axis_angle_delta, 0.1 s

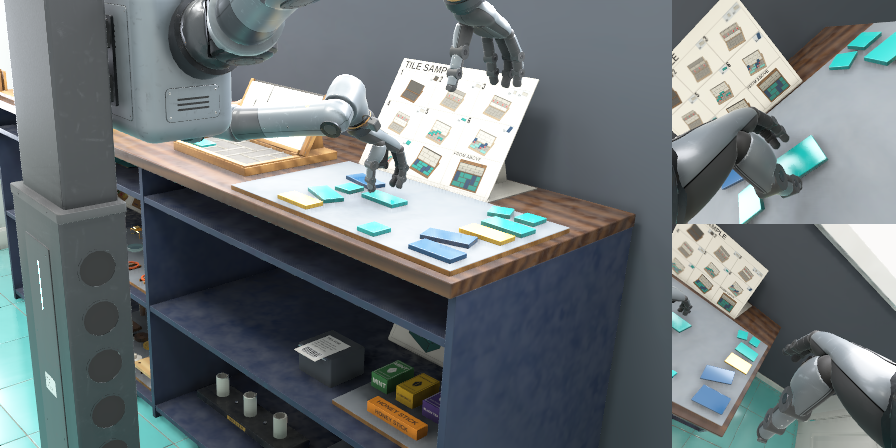R 431 -387 333, 0 -1 -100, 100 0 0, 96, tips 17 -13 122, 29 106 123, 6 107 125, -18 107 121. L 569 -36 53, -1 0 -100, -100 1 1, 54, tips 17 -12 124, 27 -82 125, 6 -82 125, -13 -40 67. Base. Camera -576 -1237 528, 61 72 -33, 77 -64 3

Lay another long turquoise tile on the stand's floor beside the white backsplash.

right position: 0.0 0.0 0.0; thumb: 0.0 0.0 0.0
left position: 0.2 0.0 -1.4; gripper: 5.4; thumb: 0.0 -0.1 0.0; index: 0.0 0.1 0.0; middle: 0.0 0.1 0.0; ring: 0.0 0.0 0.0
base: 0.0 0.0 0.0
